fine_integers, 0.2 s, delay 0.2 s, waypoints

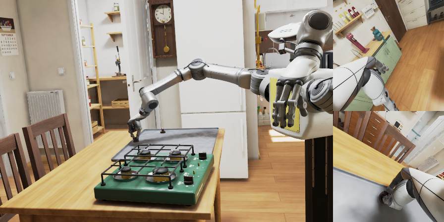R 698 -592 55, 0 0 -100, 73 -68 0, 0, tips 17 41 134, 18 62 135, 7 49 68, -11 47 60. L 472 569 352, 0 0 -100, -85 -53 0, 104, tips 9 10 133, 25 -112 135, 6 -113 135, -11 -113 131. Base. Camera 960 1299 539, -23 -96 -18, -97 25 -8
69771,-59199,5505,-28808,-12514,54,0,1695,4061,13365,1800,6240,13535,722,4875,6814,-1065,4694,6019,47223,56889,35230,27395,-15264,6,10370,877,993,13308,2489,-11246,13485,650,-11256,13531,-1136,-11318,13131,0,0,0

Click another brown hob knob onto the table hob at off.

69779,-59211,7201,-28804,-12515,59,32,1980,6583,12243,2202,3645,12328,720,4882,6813,-1064,4704,6021,47207,56982,35204,27394,-15264,9,10370,877,990,13309,2492,-11246,13485,652,-11255,13531,-1136,-11317,13131,18,10,8
